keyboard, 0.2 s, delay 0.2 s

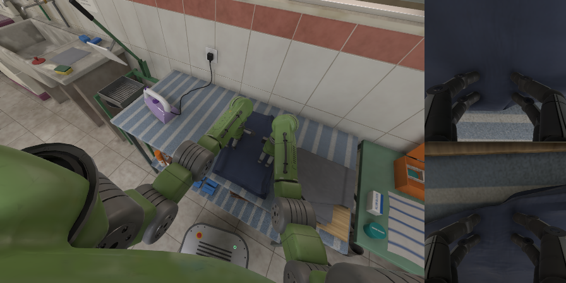R 268 706 377, 0 100 0, -51 0 -86, 49, tips 19 -30 146, 18 35 147, -18 33 146, -18 -33 146. L 116 706 469, 0 100 0, -51 1 -86, 47, tips 19 31 147, 18 -32 147, -18 -33 147, -18 36 147. Base. Camera 1544, 0 83 56, 100 0 0

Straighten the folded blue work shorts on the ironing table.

R> x21 thumb 0 1 0 index 0 -1 0 middle 0 -2 0 ring 0 3 0 L> f1 x14 thumb 0 -3 0 index 0 2 0 middle 0 3 0 ring 0 -2 0
